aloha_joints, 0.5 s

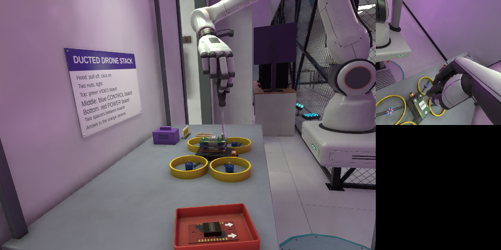R joints 5 11 96 -7 114 -165, 492 70 1142, 1 1 -100, -47 88 0, 27, tips 21 40 177, 34 88 178, 9 88 178, -14 57 94, -30 55 85. Torso joints 562. Base. Camera 383 887 1215, 28 -93 -25, -96 -27 -8
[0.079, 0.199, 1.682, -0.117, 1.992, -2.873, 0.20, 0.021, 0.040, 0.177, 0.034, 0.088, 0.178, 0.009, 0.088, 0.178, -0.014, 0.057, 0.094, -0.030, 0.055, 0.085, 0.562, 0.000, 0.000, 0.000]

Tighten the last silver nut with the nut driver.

[0.158, -0.028, 1.946, 0.251, 1.504, -2.204, 0.06, 0.024, 0.073, 0.166, 0.032, 0.075, 0.174, 0.008, 0.073, 0.172, -0.014, 0.057, 0.086, -0.029, 0.057, 0.079, 0.562, 0.000, 0.000, 0.000]
